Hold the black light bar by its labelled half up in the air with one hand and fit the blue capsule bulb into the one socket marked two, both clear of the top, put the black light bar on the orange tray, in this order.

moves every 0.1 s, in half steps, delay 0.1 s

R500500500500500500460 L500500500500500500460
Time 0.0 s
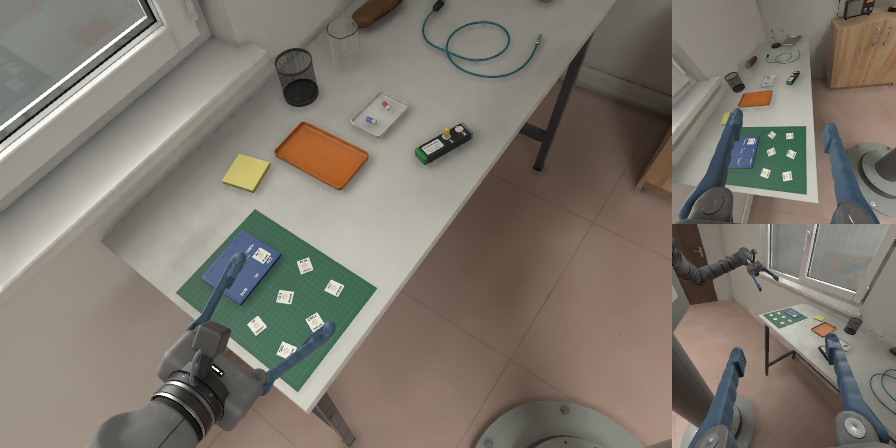C558 R613621363406529481473474593124e698671335 L465639308538545581576535445124e481642189

R488508505500500497460 L504500507497500497460
R472520514502498493460 L509500519492498491460
R450536525502498487500 L516500534487498485500
R433548535503498482460 L523498547480496480460
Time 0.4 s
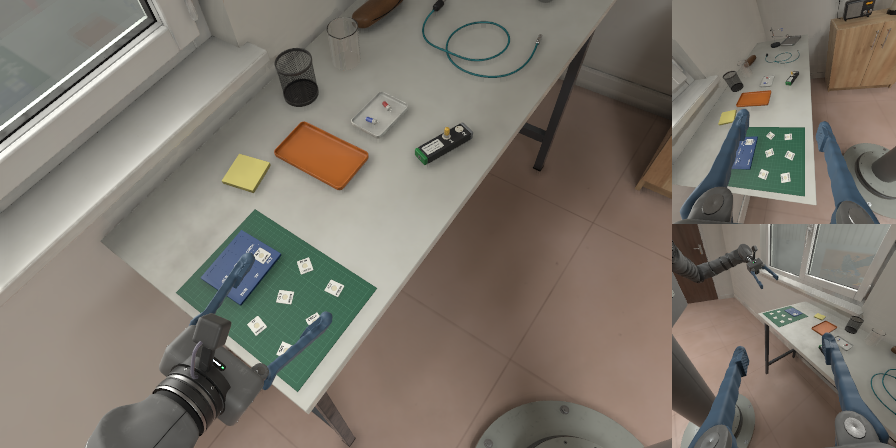C558 R609623365408533480472475593089e698670337 L467639310539547579578530444084e479640191

R415560543501498477469e482474556 L529498557476496476462
R405568549502496475500e472470568 L534496566472494471500
R397574553503496473500e458468574 L537498569469494468500
R396578554505496472500e450466576 L538496573468494467500
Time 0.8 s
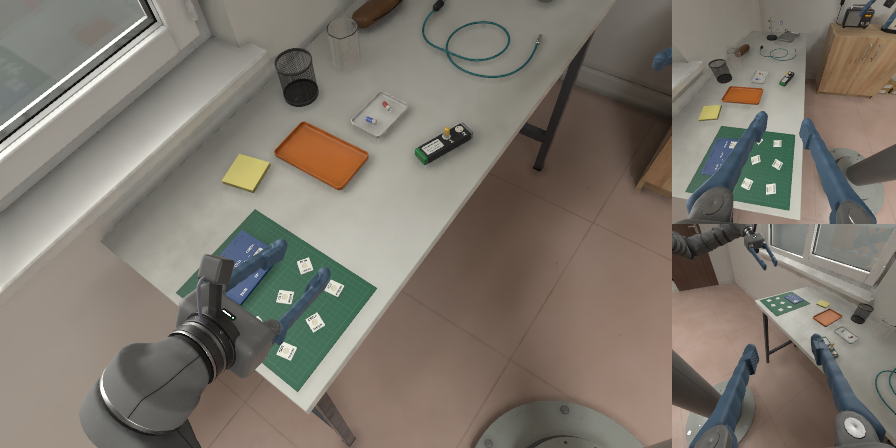C558 R594634372414545478465479591066e694664348 L472639321545552572582508443046e471633200

R393578554505498472500e439468575 L538496573470494465500
R393578554505498472500e427470572 L539496575470494465500
R393576554505498472500e416470568 L539496575470492465500
R393576554505498472500e407470564 L541496576468492467500
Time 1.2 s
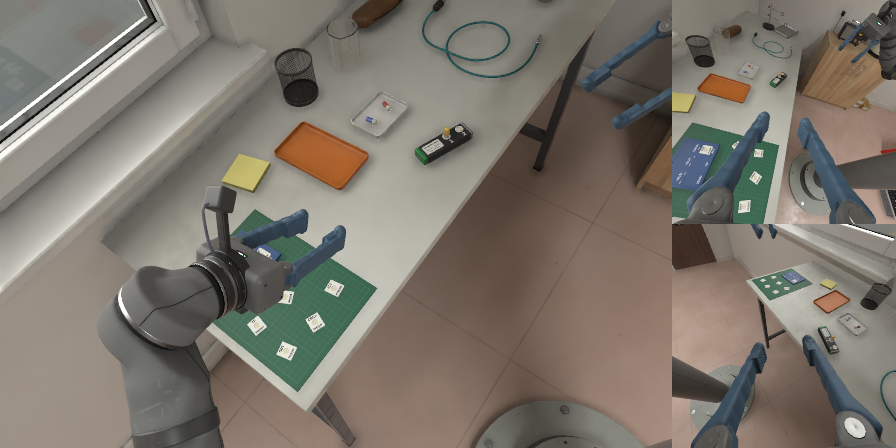C558 R576647381423559476460483590059e682659361 L479638333554555564582481447046e466634218

R393576554505498472500e400470559 L541496576468494467500
R393576554505498472500e392468553 L539496575469494468500
R393576554505498472500e387464547 L539496575469494468500
R393576554505496472500e380460542 L539494575469494468500
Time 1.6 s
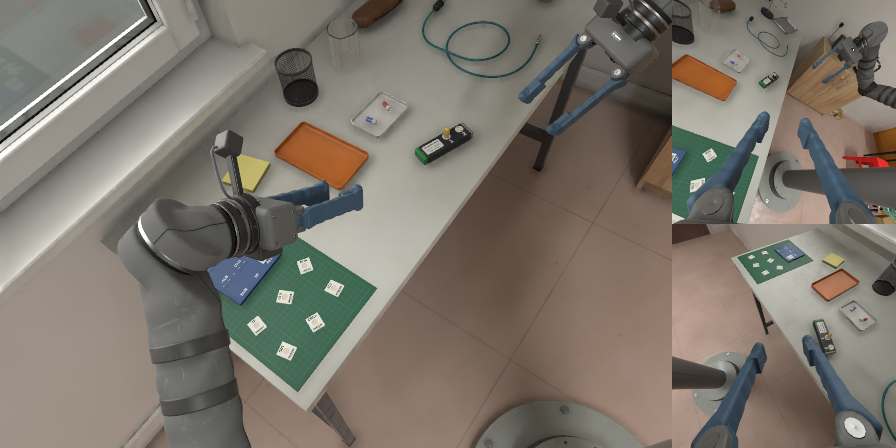C558 R558660391435572476455489589059e664653370 L486638346563555555578455456046e466635236

R393576554505496472500e373456534 L539494575469494468500
R392574555505496472500e365450525 L539494575468494467500
R397572553506498473500e363448517 L537496572469494468500
R403566551506498473500 L534496566472494471500
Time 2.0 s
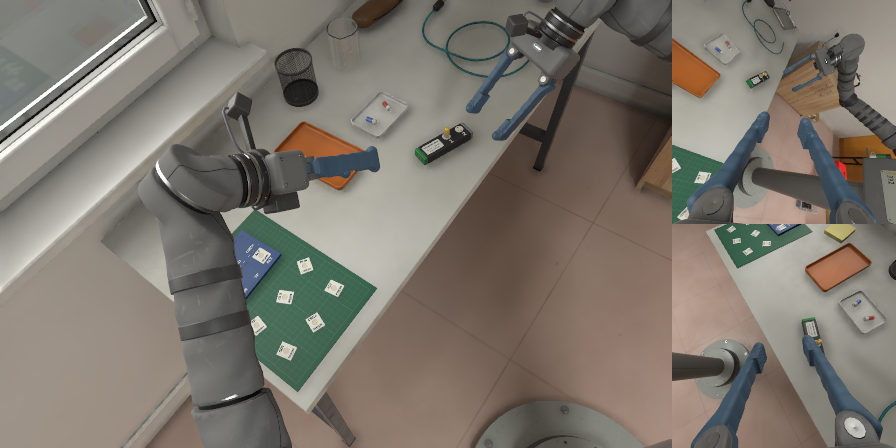C558 R540673400448582474451496587059e642645375 L492637359572552547568434468046e468634254

R417558541506498479500 L529496557476494476500
R430546535505498482500 L524496545480494480500
R452534524505500488500 L516498531488496486500
L510500518
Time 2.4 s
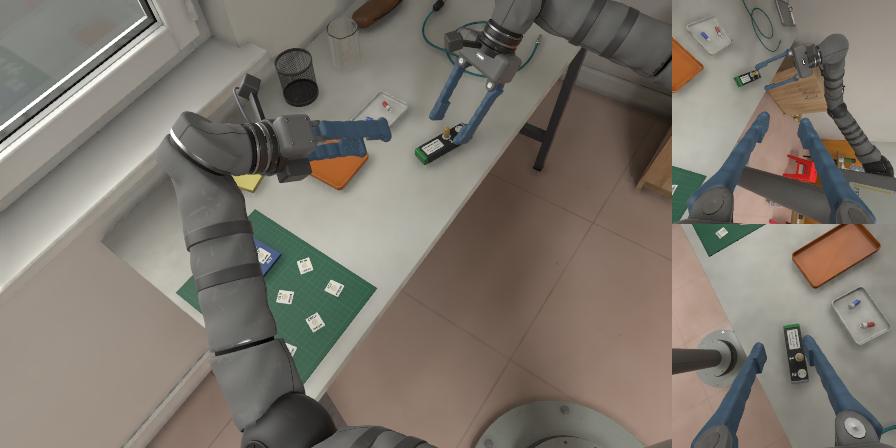C558 R528682407459588475449500586059e622636375 L497636367577548542559422480046e471633265

R488506505
hold
L500498500500500500500
R499500498500500500500
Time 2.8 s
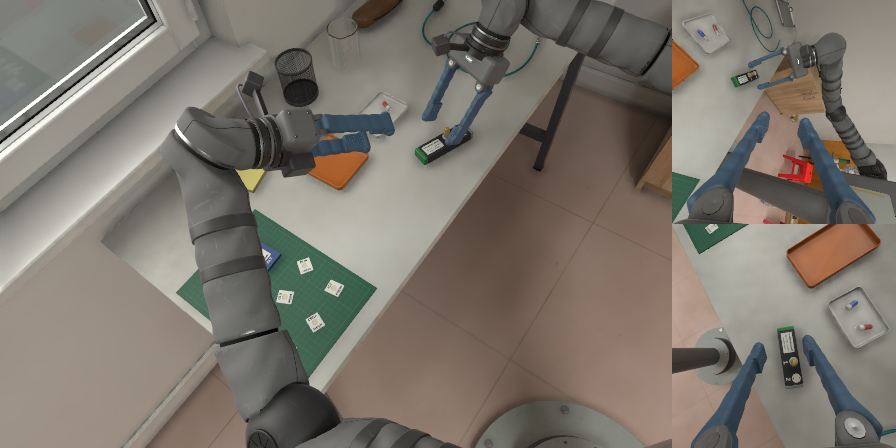C558 R526683407459588476450500586059e621635375 L497636368577547542559421480046e471633265

hold
R500502500
R500510503
R498522504
R494538502500498500500
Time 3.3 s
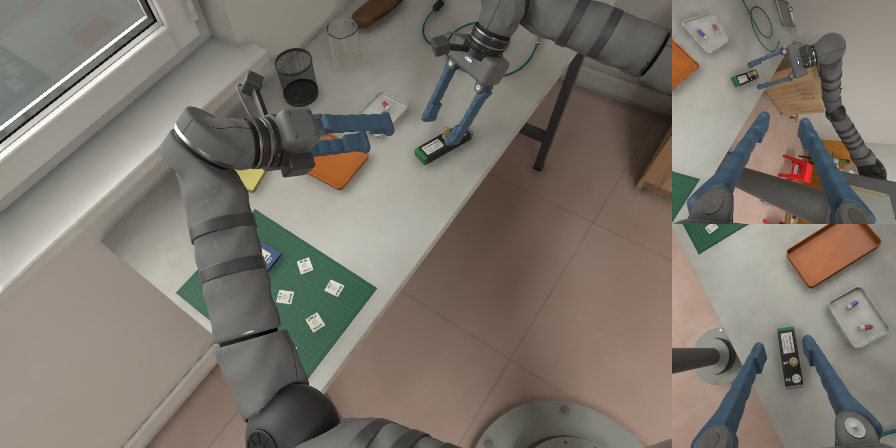C558 R526684407459588476450500586059e620635374 L497636368578547542559421480046e471633265

R489550499
R483554496
R479552492
R481542490
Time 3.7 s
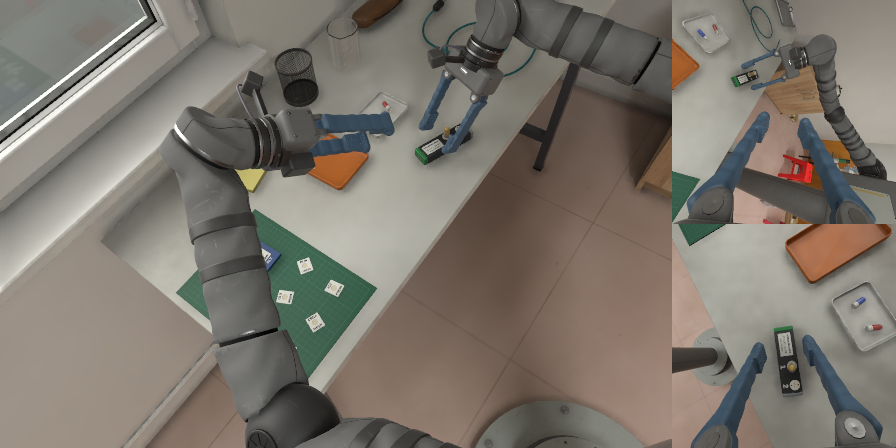C558 R524692407460588476449500586059e616637372 L497636368578547542559421480046e471633265

R488532492
R493520495
hold
hold
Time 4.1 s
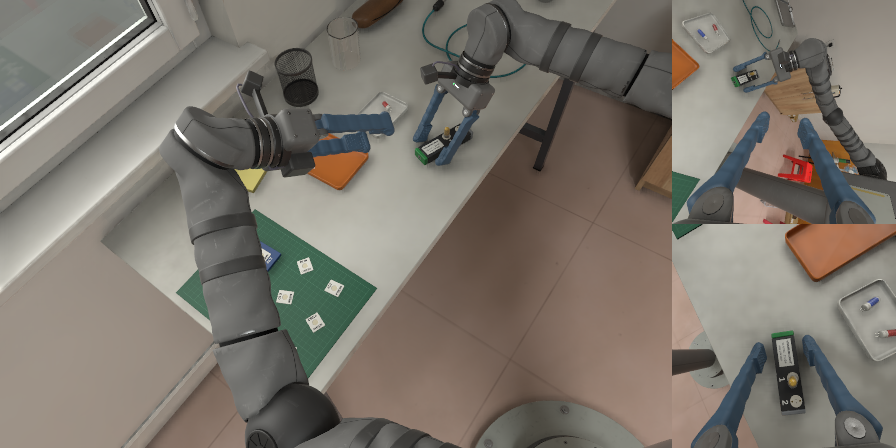C558 R522697406460588476449500586059e614638370 L497636368578547542559421480046e471633265

R500500500500500500460
R500498500500500500460
R500498500500500500460
R500498500500500500460
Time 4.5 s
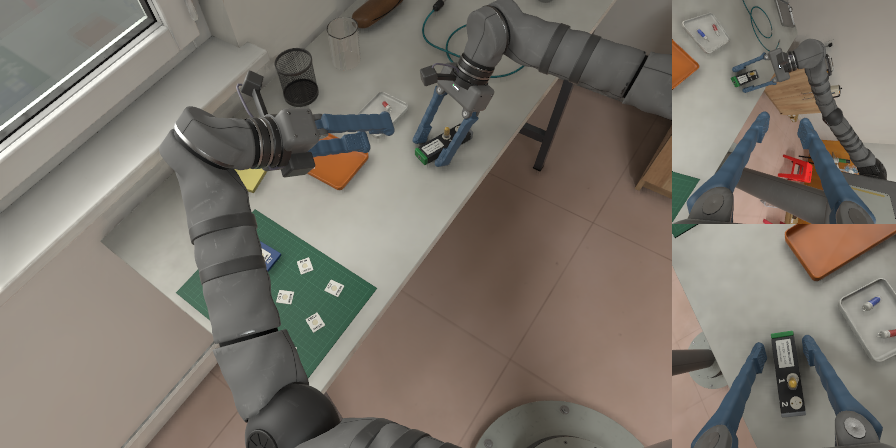C558 R522697406460588476449500586040e614638370 L497636368578547542559421480046e471633265

R500500500500500500465
hold
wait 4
R500482500 L504502507497500497500
R500462500 L512504516495498494500
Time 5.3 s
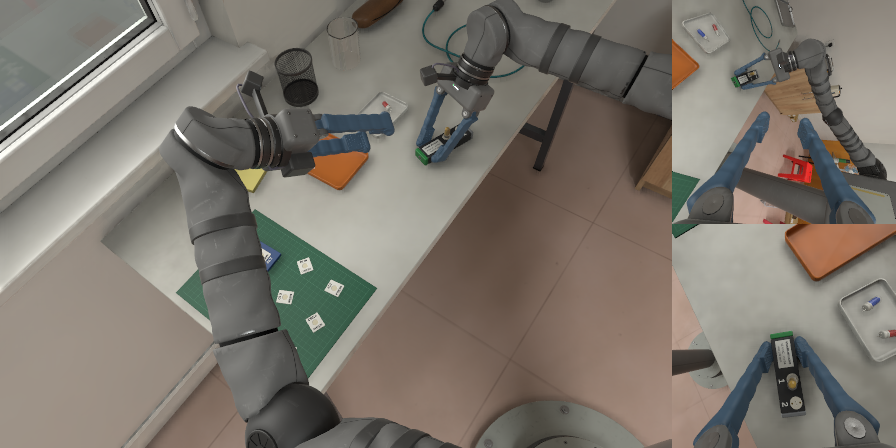C558 R522697406460588476449500586034e614638370 L497636368578547542558421480046e471633266

R502428496497502508500e528500513 L526508530488498489500
R506402489492506518500e550512517 L538510544484496485500
R513384481485510529500e571530514 L549512556480496480500
R516378475484512536500e579540511 L555514566477496477500
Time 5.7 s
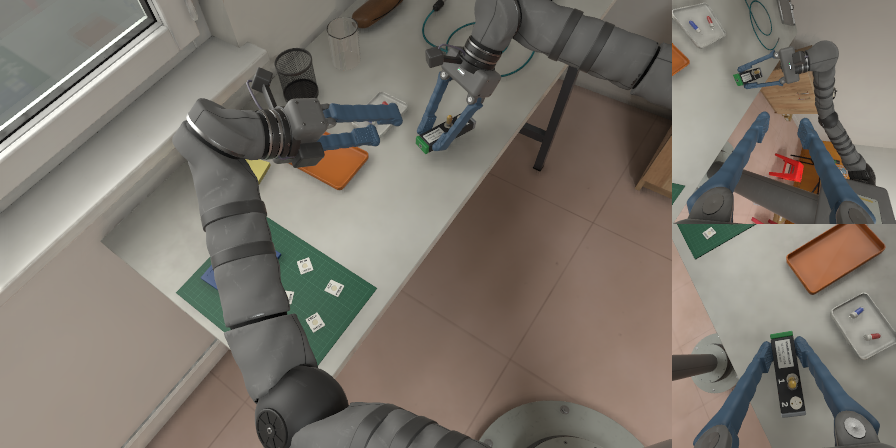C558 R523682404452584475452499587034e622639373 L503637375581544539552415488046e475633273

R517376471480512541500e575548501 L558514569476496476500
R517376471479514543500e566550493 L559514570475496474500
R519378473479514543500e555550486 L555514566478494474500
R517386474480512541500e542548481 L550514560480494477500
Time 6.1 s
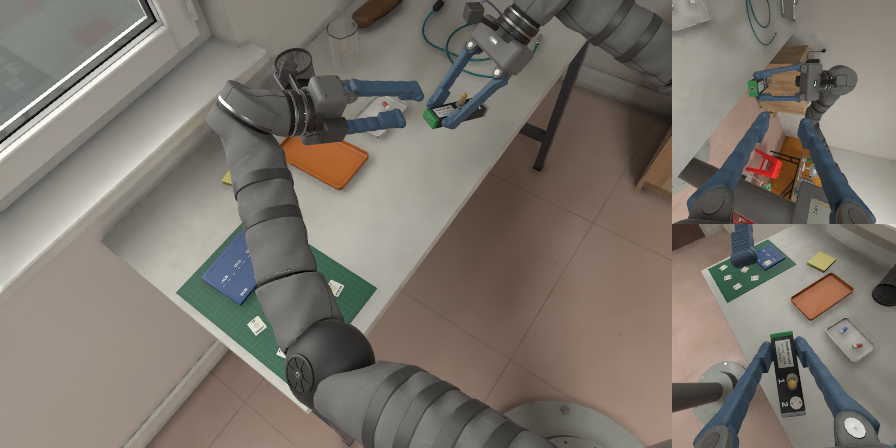C558 R526661400431567471460498591034e633647373 L513640386586537535539408502046e483632286

R514406480484510533500e528538481 L538510546485496483500
R510432484489506523500 L526506533488498489500
R506462492493504514500
R502482496 L505500506
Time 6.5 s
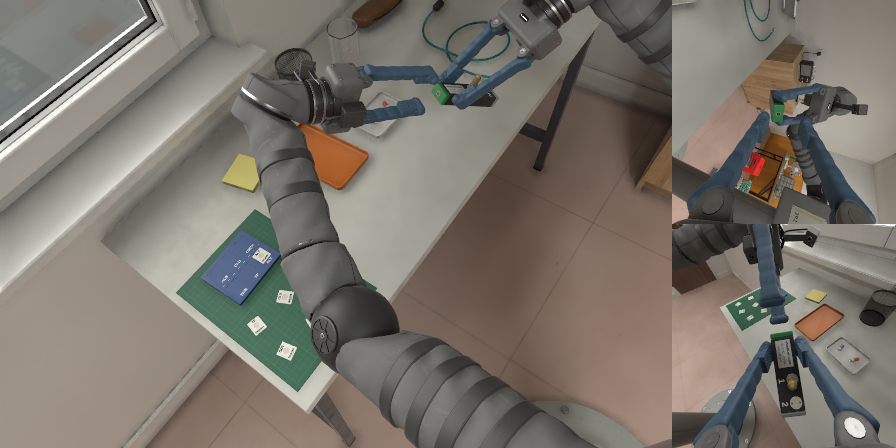C558 R528648397420553471464498593034e637653370 L518641393588532534531405510046e488631293

L501500502500498500500
hold
hold
hold
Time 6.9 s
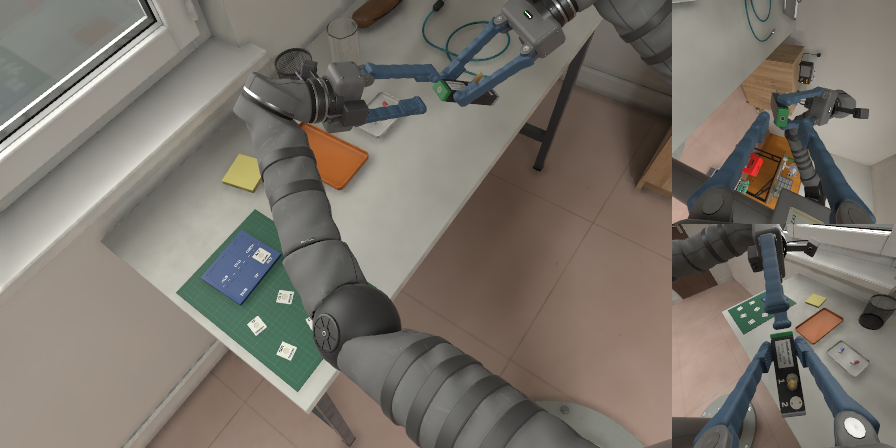C558 R528647397420552471465498594034e638653370 L518641393588532534531405510046e488631292

R495498497 L508504503
R490494495 L519510507
R482488492 L535518512
R476486491498500501500 L541524517
R476486491 L540526515
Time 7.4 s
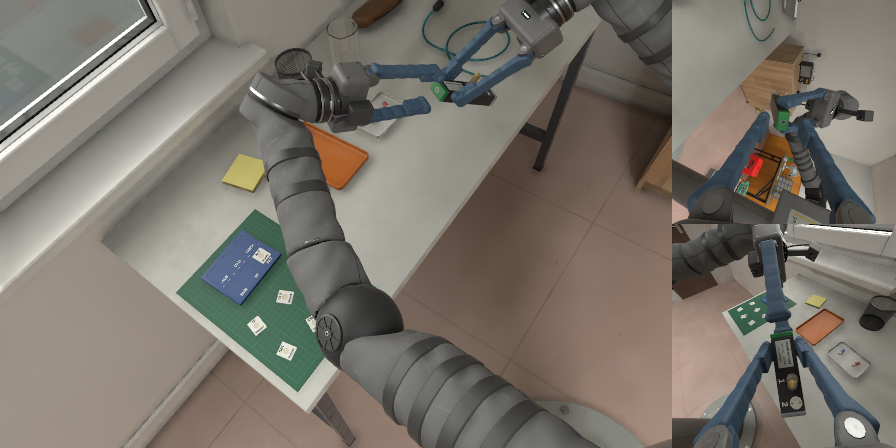C558 R526646396420552471465498594034e636652370 L522643394588532534531405510046e490633293

R481488493 L532522512
L519512507
R495496497500502500500
L501502502
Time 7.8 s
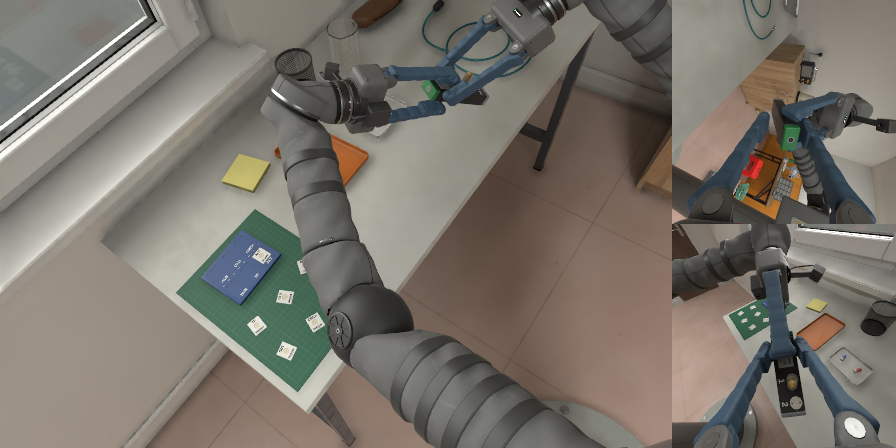C558 R523644395419551470465499594034e634651370 L527646396588532534531405510046e492635294

L500500500502500499460
L500500500502500499460
L500500500500500500460
hold
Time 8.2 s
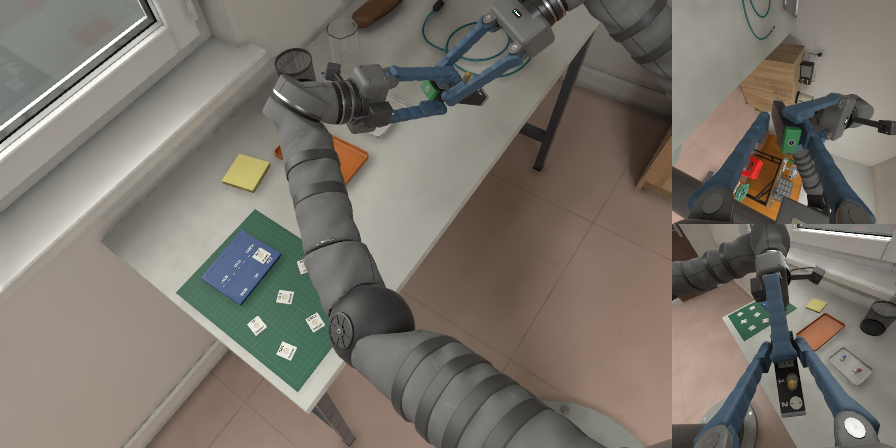C558 R523644395419551471465499594034e634652370 L527646396588532534530405509044e492636294

L500500500500500500465
hold
hold
hold
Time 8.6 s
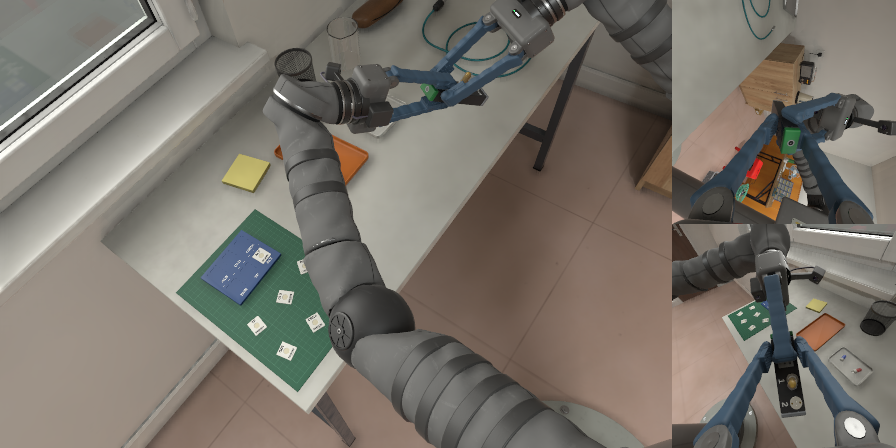C558 R523644394419551471465499594034e634652370 L527646396588532534531405510019e492636294

hold
hold
hold
R500500500500500500518
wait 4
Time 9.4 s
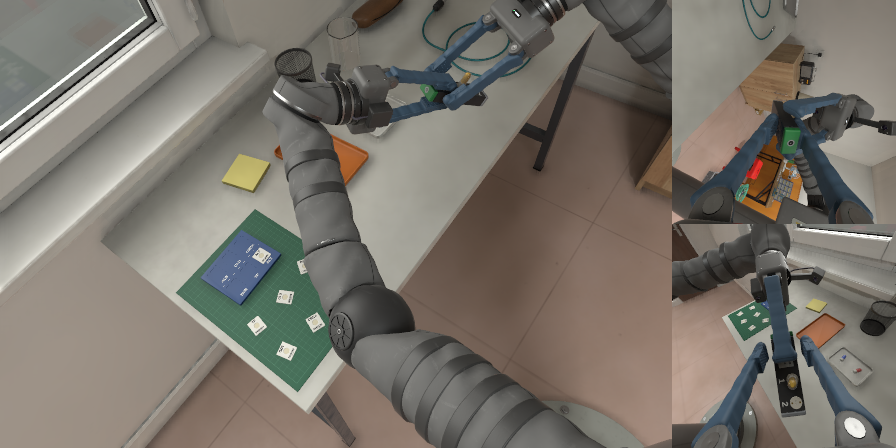C558 R523644394419551471465499594052e634652370 L527646396588532534530405510019e492636294

hold
R508496503
R519488507
R543476518
R566464533500504500500e541490517
R566480551500514497500 L493502492497498500500
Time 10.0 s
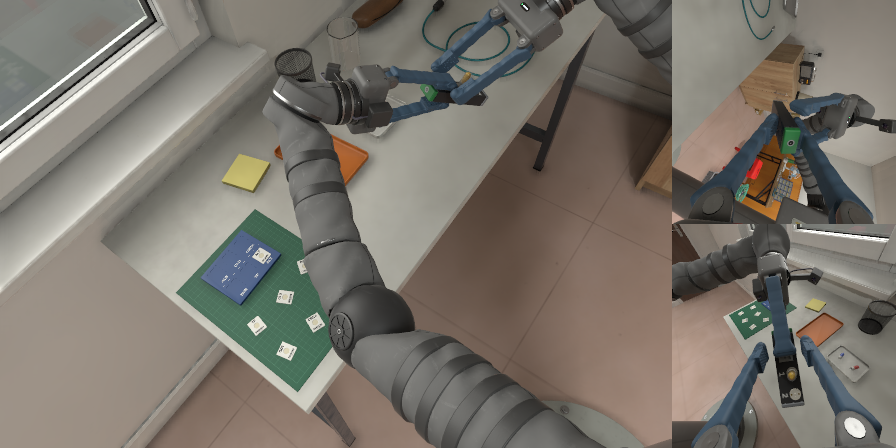C558 R528641397419551472466499594052e638650372 L527646396588532534530405510019e492636294

R543514566499526493500 L483506480493494498500
R514550576498536489500 L463512461488486495500e476540449
R495568582498542489500 L444516440482480489500
R482576580498546489500 L428522422477474486500
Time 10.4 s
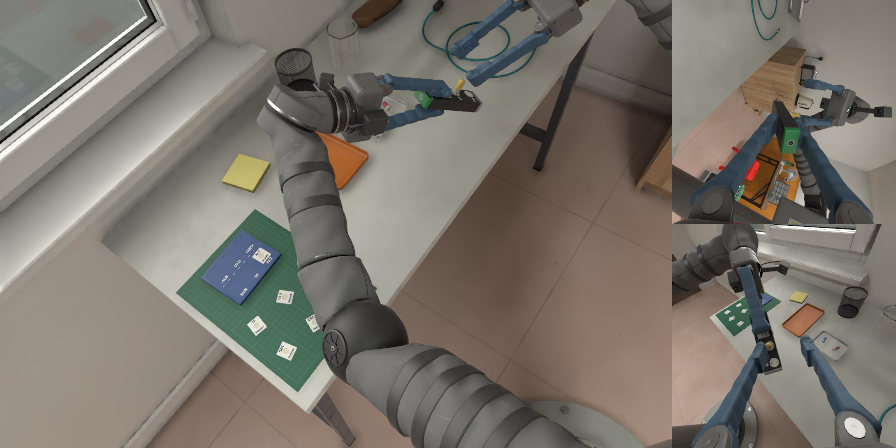C558 R533646409418555486483501599052e642652371 L522648391587532538527405517019e489641287

R471580573499548487500 L418526410473470484500
R455582567499548487500e478508490 L414528405471468483500
R438584557499546487500e476494500 L411528402471466483500
R423584549499546487465e466480506 L411526402470466484500
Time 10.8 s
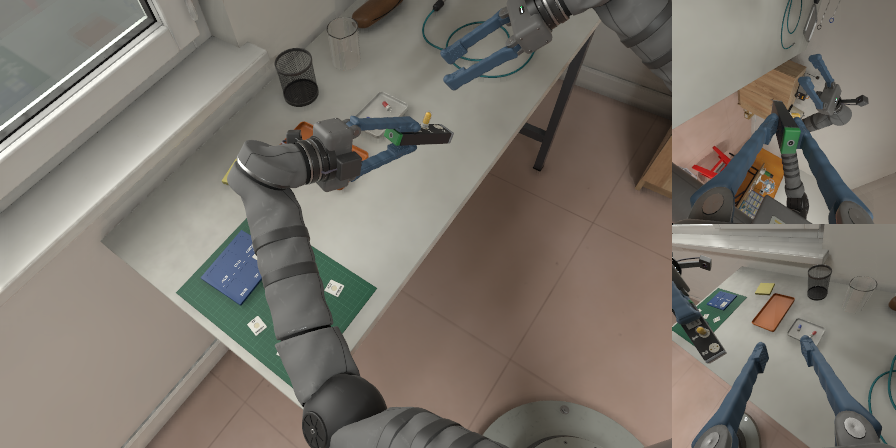C558 R527660421421561507510503599052e638654369 L508653375581531549513408537019e482651266

R411586538499546487500e449474505 L411528402470466484500
R400584529499544487500e430466503 L411528402470468484500
R395582523499542490500e414458499 L411530402470468484500
R394580519499540490500e400452492 L413528404470468484500e490508394
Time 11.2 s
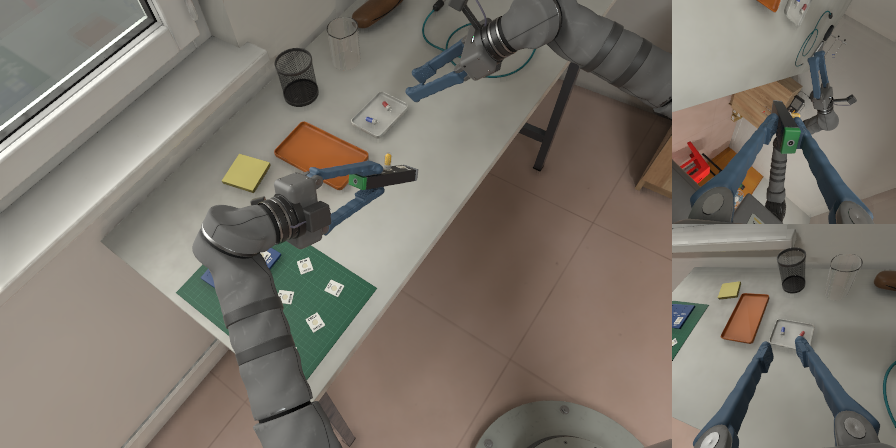C558 R511674427430567524535503594017e627648370 L492658359573534559496416554019e478655246

R398582518501538492500e389446483 L417526408473468484500
R420574515502530493500e399450479 L429524419475472487500
R450564510e432466483 L443518435479478489500
R478544506503510497500e467482489 L463512458486486493500
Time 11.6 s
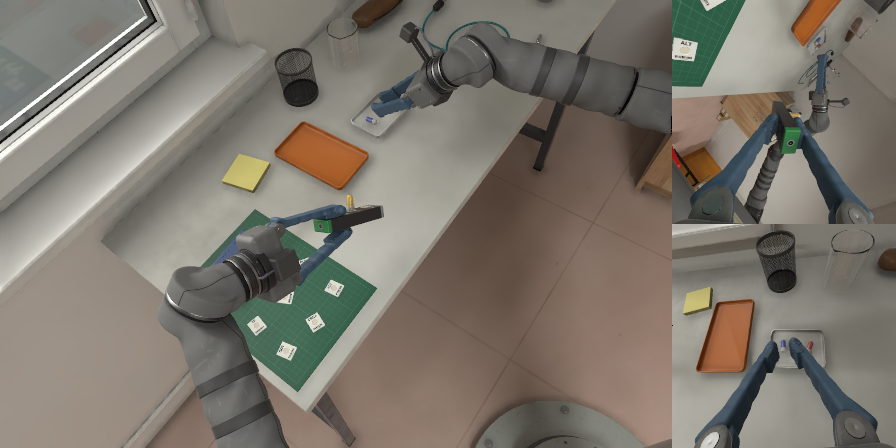C558 R497687429439570536551501586017e611640367 L479662344565538566479426564019e477655230

R494526502502504499500
L492502491
hold
hold
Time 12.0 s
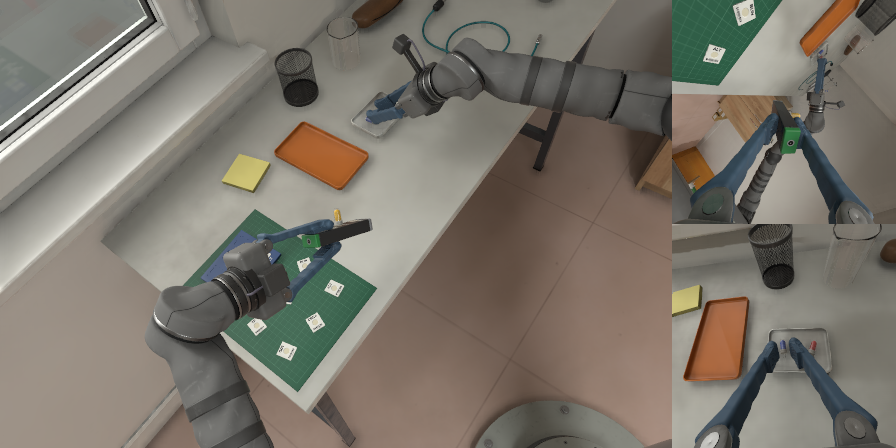C558 R496691430440570538553500585017e609639367 L477663342564539567476428565019e476654227

hold
R494506500
R489514502
R481520506499500498500e464480486
R478524509e454474482
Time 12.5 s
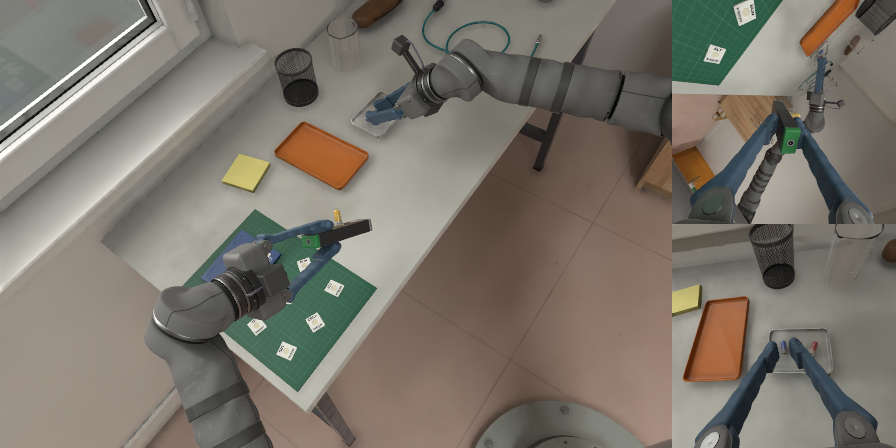C558 R495692430440570537553500585017e606638365 L477663342564539567476428565019e476654227

R480520510
R485518508
R491510505
hold
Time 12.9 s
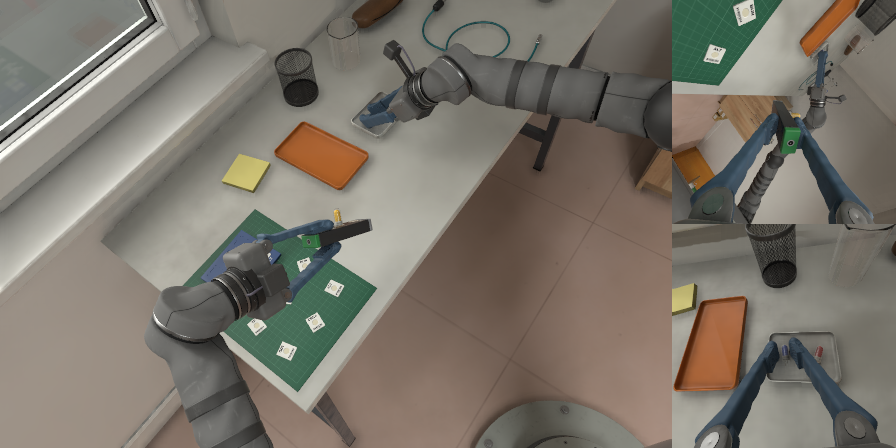C558 R492696431440571537553500585017e600635362 L477663342564539567476428565019e476654228

hold
hold
R501500502500500500483
hold
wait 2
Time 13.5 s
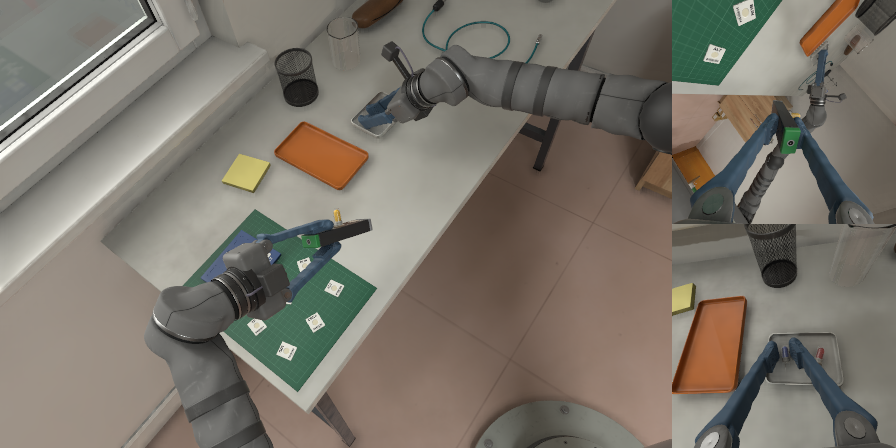C558 R491696432440571537553500585017e599635362 L477662342564539567476428565019e476654228

hold
hold
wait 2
R500486500 L505500512497496497500
R503472497 L511500522493492495500
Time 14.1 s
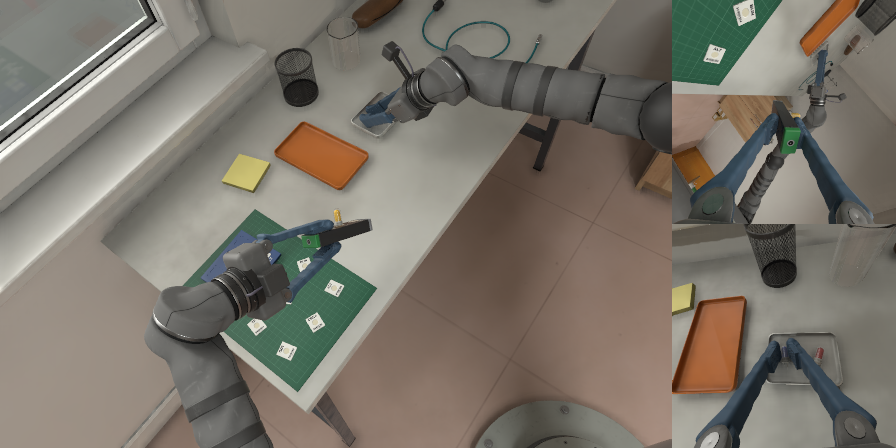C558 R491696432440571537553500585010e599635362 L477663342564539567476428565019e476655228

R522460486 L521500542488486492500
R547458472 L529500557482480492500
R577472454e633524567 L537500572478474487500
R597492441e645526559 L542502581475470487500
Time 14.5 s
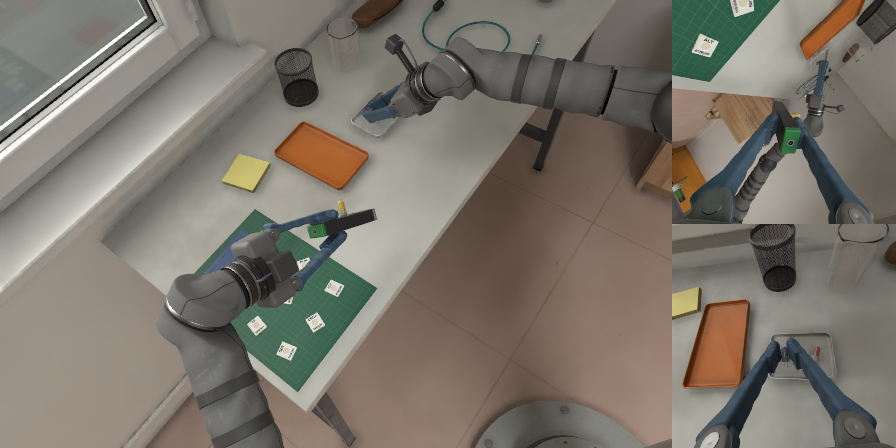C558 R496689429440571538553500585010e613637370 L480663349560542569467435568019e478657233

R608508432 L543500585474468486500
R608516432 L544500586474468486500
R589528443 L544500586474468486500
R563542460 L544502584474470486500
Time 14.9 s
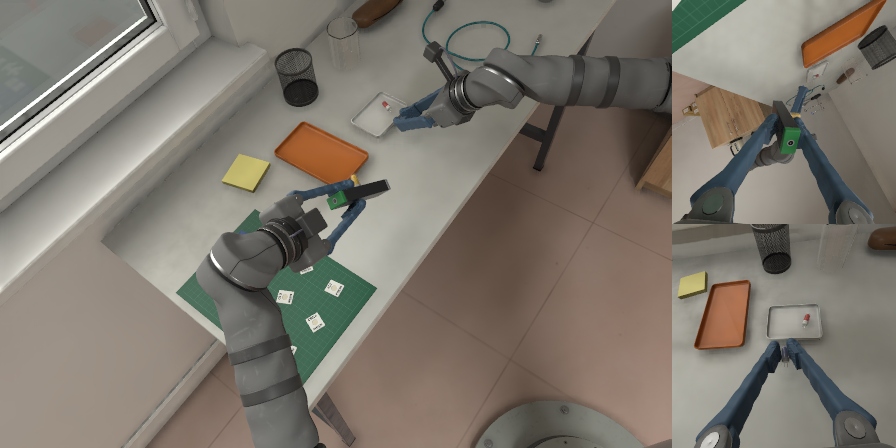C558 R513690418440570538553500585010e636642376 L488663363551548571450449570019e480659243

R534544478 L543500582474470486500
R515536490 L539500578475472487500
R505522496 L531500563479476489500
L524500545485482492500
